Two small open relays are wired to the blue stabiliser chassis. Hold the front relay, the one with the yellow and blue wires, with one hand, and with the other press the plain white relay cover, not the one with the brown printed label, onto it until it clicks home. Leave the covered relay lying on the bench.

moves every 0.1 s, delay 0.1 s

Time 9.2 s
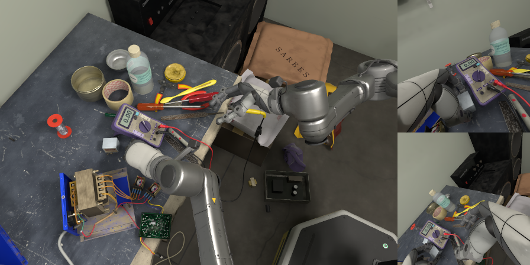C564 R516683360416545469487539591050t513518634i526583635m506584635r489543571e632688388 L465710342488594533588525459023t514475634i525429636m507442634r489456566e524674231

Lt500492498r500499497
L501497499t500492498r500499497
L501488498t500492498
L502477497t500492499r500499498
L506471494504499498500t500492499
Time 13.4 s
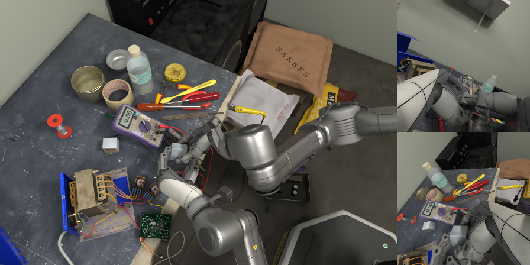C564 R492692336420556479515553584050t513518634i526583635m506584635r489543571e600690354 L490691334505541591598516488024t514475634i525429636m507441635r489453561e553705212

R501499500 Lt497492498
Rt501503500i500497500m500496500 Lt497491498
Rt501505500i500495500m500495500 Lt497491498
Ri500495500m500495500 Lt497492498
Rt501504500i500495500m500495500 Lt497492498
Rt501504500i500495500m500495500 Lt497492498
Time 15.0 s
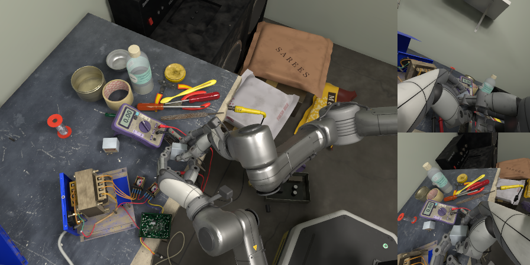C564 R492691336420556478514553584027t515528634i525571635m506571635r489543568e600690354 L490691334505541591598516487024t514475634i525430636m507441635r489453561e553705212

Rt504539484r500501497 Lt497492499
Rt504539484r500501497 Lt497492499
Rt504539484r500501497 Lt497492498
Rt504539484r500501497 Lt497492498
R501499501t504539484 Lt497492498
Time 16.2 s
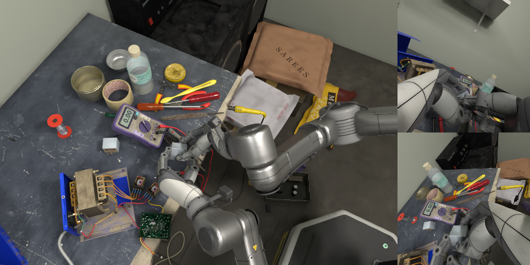C564 R492691336420556478514553584027t515528634i526570635m506571635r489546560e600690355 L490691334505541591598516487023t514475634i525431635m507441635r489453561e553704212

Rt504539484 Lt500501500
Rt504539484 Lt500501500i500499500m500499500
Rt504539484 Lt500501500i500499500m500499500
Rt504539484 Lt500503500i500497500m500497500
Rt504539484 Lt499506500i500492500m500490500r500501503
Rt504539484 Lt499508500i500487500m500481499r500501505
R502499500t504539484 Lt499508500i501487500m499477498r500501506
Rt504539484 Lt499504500i501494500m500484499r500501505
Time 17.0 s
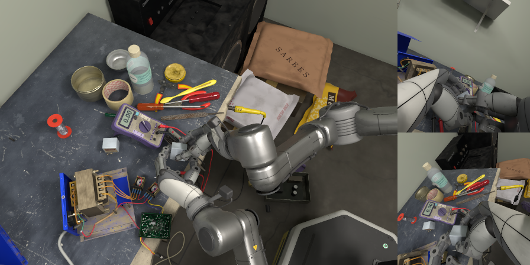C564 R492691336420556478514553584027t515528634i526570635m506571635r489546560e600690355 L490691334505541591598516487041t513482634i525421635m507429635r489454564e553705212

Rt504539484 Lt500501500i501500500m500495501r500502504
Rt504539484i496480493 Lt500499500i500502500m501501501r500502503
Rt504539484 Lt500498500r500501502
Rt504539484 Lt500497500
Rt504539484 Lt500497500m500501500r500500501
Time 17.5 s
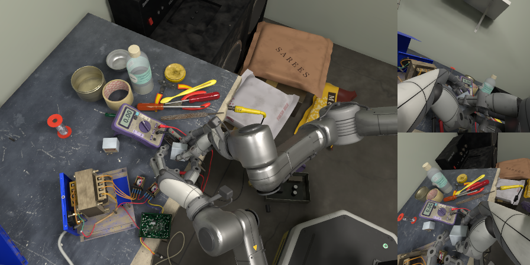C564 R492692336420556478514553584027t515528634i525571635m506570635r489546560e600690355 L490691334505541591598516488053t513485634i526416635m507415635r489457570e553705212

Rt504539484
Rt504539484 L501499499
Rt504539484 L497498492
Rt504539484 L491497483
Rt504539484 L486497477498501501500
Rt504539484 L484498474496502503500e480481470
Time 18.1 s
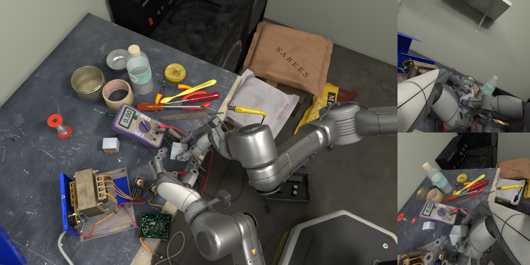C564 R492691336420556478514553584027t515528634i524571635m506570635r489546560e600690355 L489691330505541591598516488050t513483634i526416635m507416635r489457571e552704209

Rt504539484 L481500474492504506500
Rt503539484 L480503475488506508500
Rt503539484 L480505476486507509500
Rt503539484 L480506477486507509500
Rt503539484 L480505477486506508500
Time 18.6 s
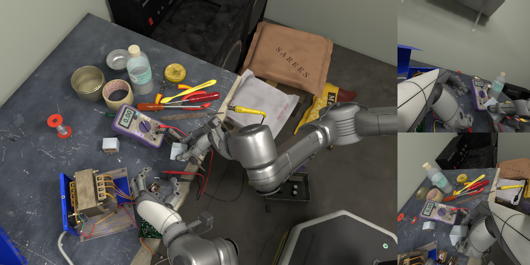C564 R492692336420556478514553584027t515528634i524571635m506570635r489546560e600691355 L478693317507555583594524477050t513483634i526416635m507416635r489457571e539689193

Rt503539484 L481505478486506508500
Rt503539484 L483505479487506508500
Rt503539484 L484504482489506507500
Rt503539484 L491501489493504504500
Rt503539484 L497499496497501502500
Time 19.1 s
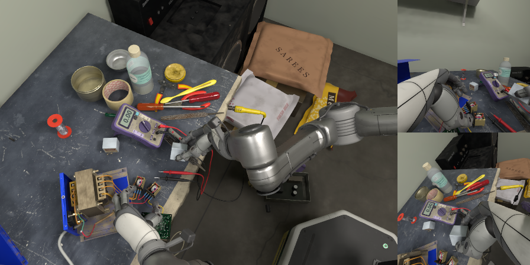C564 R492691336420556478514553584027t515528634i524571635m506570635r489546560e600691355 L468697306505573568587530461050t513482634i526416635m507416635r489457571e529670183

Rt502539484
Rt502539484 L502499500
Rt502539484
Rt502539484 Lt499503501i499496501m499505498
Rt502539484 Lt498511502i496486502m498522487
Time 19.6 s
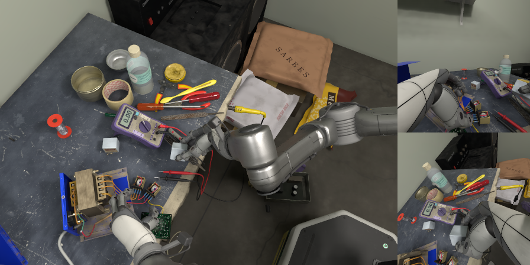C564 R492691336420556478514553584027t515528634i524571635m506570635r489546560e600691355 L467697304505575566586530459050t513482634i526416635m507416635r489457571e528668182

Rt502539484 Lt497520501i495481501m499534466
Rt502539484 Lt497522498i494480498m501527456
Rt502539484 Lt498515497i495486497m501512467
Rt502539484 Li496492498m501503484
Rt502539484 Lm500501493
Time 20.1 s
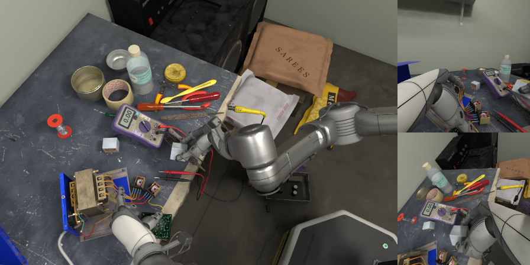C564 R492692336420556478514553584027t515528634i524571635m506570635r489546560e600691355 L467697304505575566586530459069t509507634i518390635m506453588r489457571e528668182

Rt501539484 Lm500500495
R501499500501499500500t501539484 L501499501t501496501i500502501m500499497
R499500499505495499500t501539484 Lt501492501i500505501
R497501499509490498500t501539484
R495501498511487497500t501539484 Lt501496500i500505500
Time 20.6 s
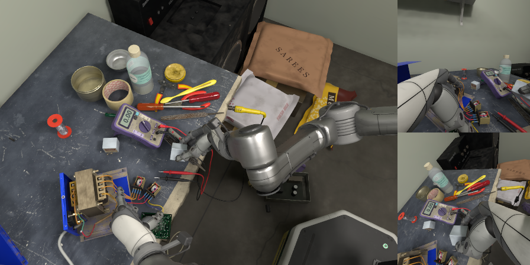C564 R492692336421557478512550586027t515528634i524571635m506570635r489546560e600690355 L467697304505575566586530459067t509505634i516392636m507453580r489457571e528669183

R495502497512486497500t501539484m500482492 L502500501t501497500i500504500
R496502497512486497500t501539484 Lt501496500i500503500
R496502497512487497500t501539484i499480493e496488513 L501500501t501496500i500504500
R495501497511487498500t501539484 Lt501496500
R495501497511486498500t501539484 L501499501t501496500i500503500
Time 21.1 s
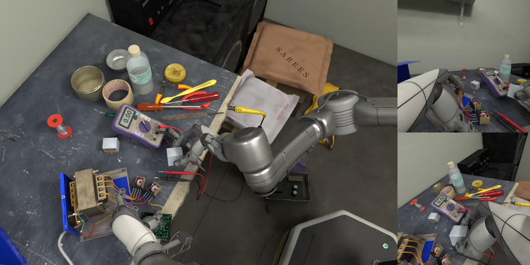C564 R489694334430567473493531595027t515528634i525570635m506570635r489546560e598685361 L467698305505575566586530459056t511498634i516399636m507453580r489457571e528669183

R496501497512486497500t501539484 Lt501496500i500503500
R496501497512486497500t501539484 L502499501t501496500i500503500
R495501496511487497500t501539484 Lt501496500i500503500
R495502496511487498500t501539484 L501500501t501496500i500503500
R496501497512486498500t501539484e494486509 Lt501496500i500503500
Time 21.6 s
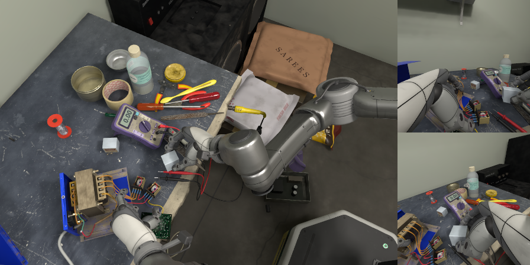C564 R487695332441576473470511595027t515528634i527570635m507570635r489546560e596679366 L467698305505575566586530459047t512492634i517404636m507453580r489457571e528669183

R496502497512486497500t501539484e494485509 Lt501496500i500503500
R495501496512486497500t501539484e493485507 L502499501t501496500i500503500
R495502496512487497500t501539484e494487505 Li500504500
R496502496511487498500t501539484e494488504 Lt501497500
R496502496511486498500t501539483 L501499501t500498500i499504500
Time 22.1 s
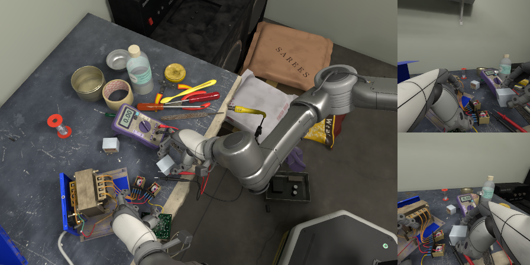C564 R484697330452585478448493585027t515528634i527570635m507570635r489546560e593672370 L467698305505575566586530459038t513486634i517410636m507453580r489457571e528669183

R496504496512486497500t501539483 Li499504500
R496506496511487497500t501539484 L502500501t500499500i500504499
R497510497508491498500t501539484 L502500501t500498500i500505500
R499514499504495499500t501539484 Li500505500
R501510499t501539484 L501499501t500497500i500505500
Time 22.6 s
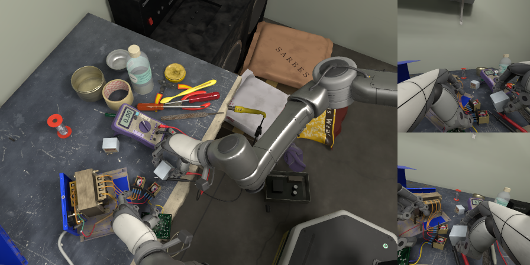C564 R481701328461591485430481569027t515528634i527570635m507570635r489546560e591668371 L467699305505575566586530459033t513483634i516416635m507453580r489457571e528670184

Rt501539484 Li500506500
Rt501539484 Lt500497500i500505500
Rt501539484 Lt501496500i500505500
Rt501539484 Lt501496500i500506500
Rt501539484 Lt501496500i500506500
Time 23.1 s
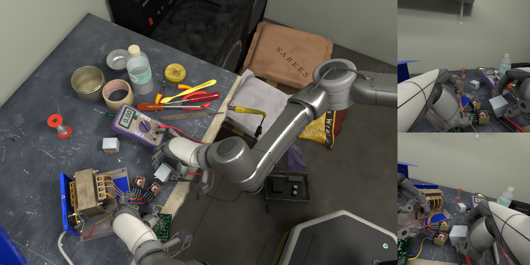C564 R481704328461591485429481568027t515528634i527570635m507570635r489546560e591669371 L467699306505575566586530459025t514479634i516424636m507453580r489457571e528670184

Rt501539484 Lt501496500i500506500
Rt501539484 Lt500496500i500506500
Rt501539484 Lt500496500i500506500
Rt501539484 Lt501496500i501506500
Rt502539484i496481493 Lt501496500i501506500
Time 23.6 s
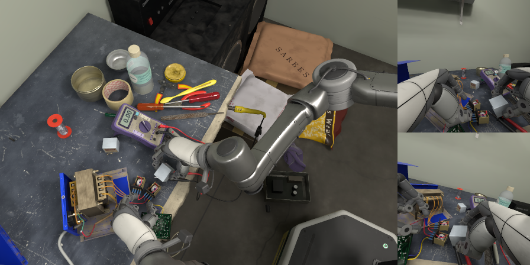C564 R481704328461591485429481568027t515528634i527570635m507570635r489546560e591669371 L467699306505575566586530459014t515473634i517433636m507453580r489457571e528670184

Rt502539484 Lt501496500i501506500
Rt502539484 Lt501496500i501506499
Rt502539484 Lt501496500i501506499
Rt501539484 Lt501496500i500504500
Rt501539484 Lt501496500
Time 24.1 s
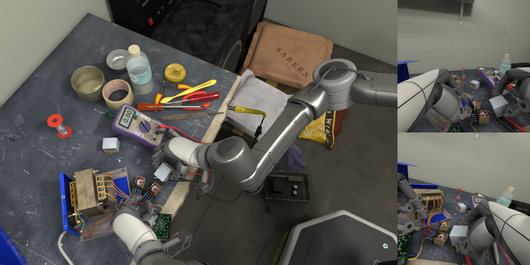C564 R481704328461591485429481568027t515528634i525570635m507570635r489546560e591669371 L467699306505575566586530459003t516467634i518443635m507453580r489457571e528670184

Rt501539484 Lt501496500
Rt501539484 L501501502t501496501
Rt501539484 L502506505t501496500
Rt501539484 L502510507t501495500
Rt501539484 L502512508t501494500
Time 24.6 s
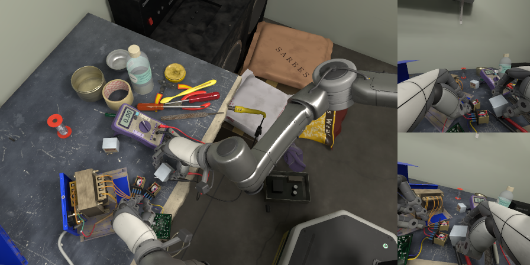C564 R481704328461591485429481568027t515528634i525570635m507570635r489546560e591669371 L467700306505575566586530459000t517461635i518445636m507453580r489457571e528671185

Rt501539484 L501512508
Rt501539484 L502512508t500497499i500503499
Rt501539484 L502511507t501495498i501506498m500500498r500500498
Rt501539484 L502509506m500500497r500500497
Rt501539484 L502507503m500500496r500500497
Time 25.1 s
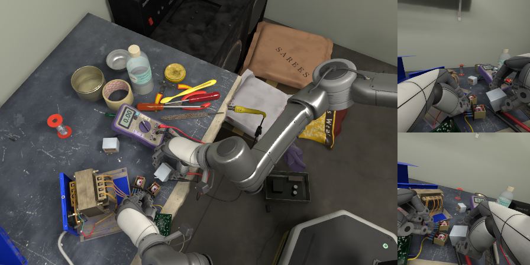C564 R481704328461591485429481568027t515528634i525570635m507570635r489546560e591669371 L468707310505575566586530459000t517457635i518445636m507453580r489457571e530676189

Rt501539484 L502505502m500500497r500499497
Rt501539484 L502504501m500500497
Rt501539484 L502503500r500499498
Rt501539484 L501503500t501496499i501504499
Rt501539484 L500503499
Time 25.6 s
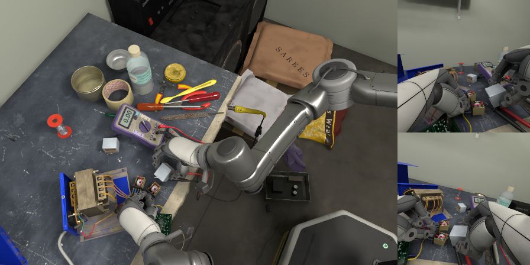C564 R481704328461591485429481568027t515528634i525570635m507570635r489546560e591669371 L468710311505575566586530459000t517456634i518444636m507453574r489456566e531678191

Rt501539484 L500503499
Rt501539484 L500503499
Rt501539484 L500502499
Rt500539484 Lt501498498
Rt500539484
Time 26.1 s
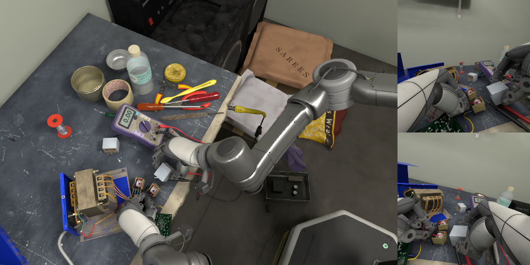C564 R481704328461591485429481568027t515528634i525570635m507570635r489546560e591669371 L467711311505575566586530459000t517456634i518444636m507453574r489455566e531679191

Rt500539484 Li501504499
Rt500539484
Rt500539484
R500500499499498500500t500539484 Lt501496499i500505498
R497504497498496500500t500539484 Lt501495499i500506498m500500498r500500499
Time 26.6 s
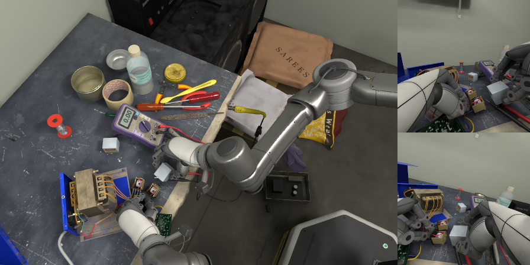C564 R481704328461591485429481568027t515528634i525570635m507570635r489546560e591669371 L467712311505575566586530459000t517457633i519445636m507453574r489455566e531679191

R494507496497495499500t500539484 Lr500500498
R494507493496495499500t500539484e496498496 Lt501494499i501507498m500500498r500499498
R494505492t500539484e495498494 Lt501493498i501508497m500499498r500499498
R494504491t500539484 Lt502491498i502509497m500499497r500499498
R494503490t500539484 Lt501491498r500499498
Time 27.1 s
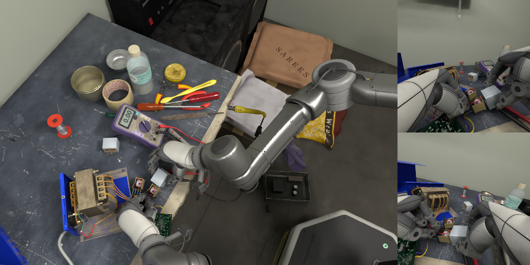C564 R478707325464591478424485563027t515528634i525570635m507570635r489546560e590668370 L467712310505575566586530459000t517457634i518446635m507452571r489455563e531679191

R494503490t500539484 Lt501492498i501506498m501500500r500500499
R495503492t500539484 Lt501494498i500505498m500501502r500501501
R496502492t500539484 Lt501495499i500504499m500501504r500501503
R497501494t500539484 Lt500496499i500503499m500501504r500501504
R498500495t500539484 Lm500500504r500501504
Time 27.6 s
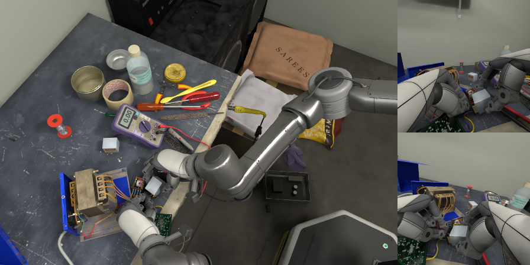C564 R475710320464591478424485563027t515528634i525570635m507570635r489546560e587669364 L467712310505575566586530459000t517457635i518446635m507453572r489455563e531679191

R498500496t500539484 L502499501t501494498i501505498m500500503r500501503
R498500496t500539484 L503498502t501494498e497498502
R498501495t499539484 Lt500496499i500503499m500500501r500500501e497498502
R497501494t499539484 L504498503i500503499m500500501r500500502
R497501493t499539484 L505497505m500500502
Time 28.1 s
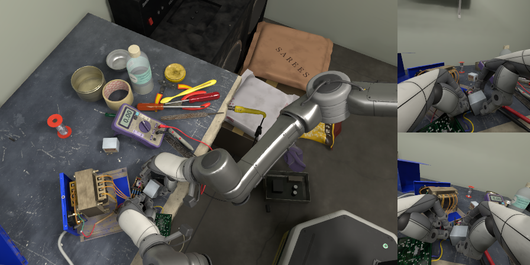C564 R473710318464591479424485563027t515527634i525570635m506570635r489546560e586669362 L467711310504575566586530459000t517457634i518445635m507453576r489456568e531678191

R496501491t499540484 Lt501496499i501504499
R497501491t505540484 L506496507
Rt505540484 L508495509t501489496i502511496m500500499r500500499
R498501492t505540484 Lt501488496i502514495m500500497r500500497
Rt505540484 Lt501488496m500500497
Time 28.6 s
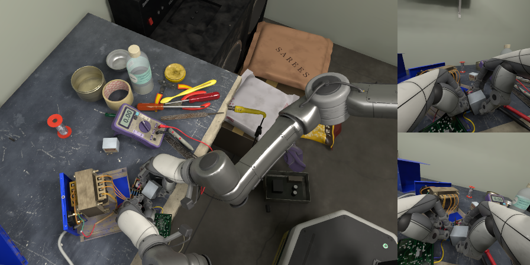C564 R472710318464591479424485563027t515527634i524570635m506570635r489546560e585669360 L467711310504576565586530459000t518455634i518444636m507453578r489456569e531678190

Rt505540484 Lt501489496m500500497r500500497
Rt505540484 Lt501489496m500500497r500500497
Rt505540484 Lt501489496i502513495m500500497r500499497
R499501492t505540484 Lt501489496m500500497r500499497
R501501494499500500500t505540484 L507496508t500496499i501505499m500500497
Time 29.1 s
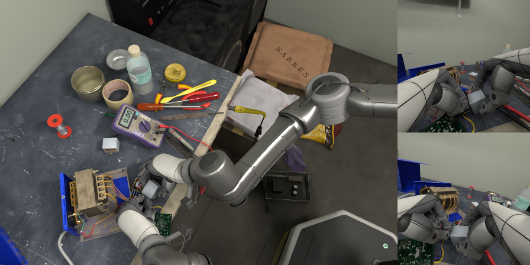C564 R472710318464591479424485563027t515527634i524570635m506570635r489546560e585669360 L467711310504576565586530459000t518455634i518444636m507453573r489456564e531678190

R502500496t505540484 L506497507t500498500i500502500m500500501r500500502
R502500498500500499500t505540484e497497498 L505499505m500500505r500501505
R503499499t505540484e497496499 L504499503t501487496i502513496m500500504r500501503
R504499500501501499500t505540484 L502500502t501488495m500499499r500499499
R504499501t505540484 L501500501t501489496m500500497r500499497
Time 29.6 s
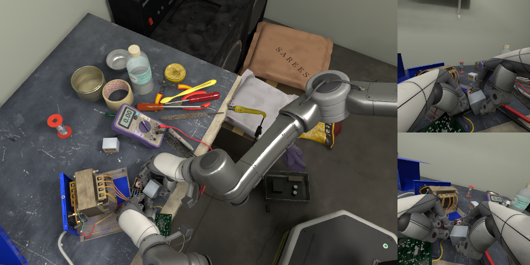C564 R473710318465591479424486564027t515527634i524570635m506570635r489546560e585668362 L467711310505575566586530459000t518455635i518444636m507453575r489456566e531678190

Rt505540484 Lt501489496m500500497r500499497
Rt505540484 Lt501488496m500500497r500499497
Rt505540484 Lt501488496m500500497
Rt505540484 Lt501488496m500499497r500499498
R501499500t505540484 Lt501489496
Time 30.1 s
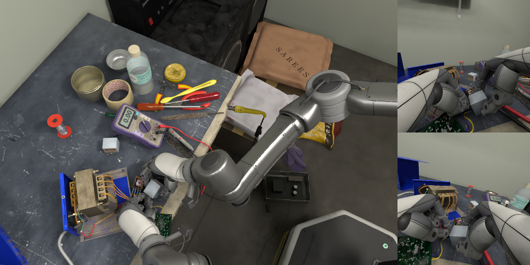C564 R474710318466592480425486564027t515527634i525570635m506570635r489546560e585668362 L467712311505575566586530459000t518455634i518444636m507452570r489454561e531678191

R500499499499499500500t505540484 Lt501489496
R499500497t505540484 Lt500496499i501506498m500499499r500500499
R498500497499499500500t505540484 L502498501t501497499i501505499m500500502r500501501
R498500496t505540484 L503498502m500501503r500501503
R498501495t505540484 L503497503t501495498i501507498m500501504r500501504
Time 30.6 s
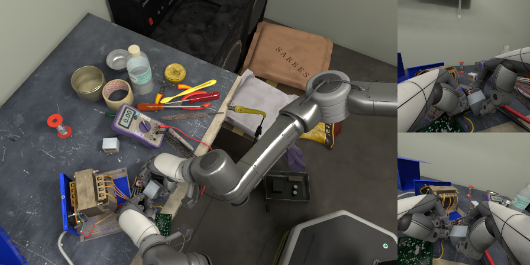C564 R473710318466592479424486564027t515527634i525570635m506570635r489546560e585668361 L467711310505575566586530459000t518455634i518443636m507451568r489454560e531678191

R497501494t505540484 L504497504t502491497i502511496
R497501493t505540484 L505497505t502489496i502513495m500500499r500500499
R497501493t505540484 L506496507t501488496i502514495
R498501493t505540484 L507495508t501489496m500499497r500499497
Rt505540484 Lt501489496
